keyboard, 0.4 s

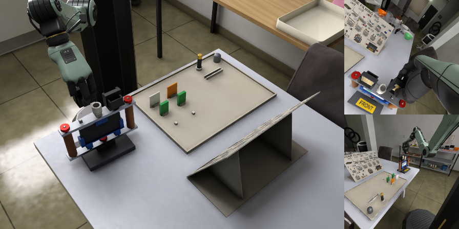R -260 721 798, -2 100 4, 56 4 -83, 26, tips 19 33 148, 31 77 150, 8 78 150, -13 52 67. Base. Camera 1778, 0 71 70, 100 -1 0

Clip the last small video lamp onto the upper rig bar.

> a21 f44 s11 x14
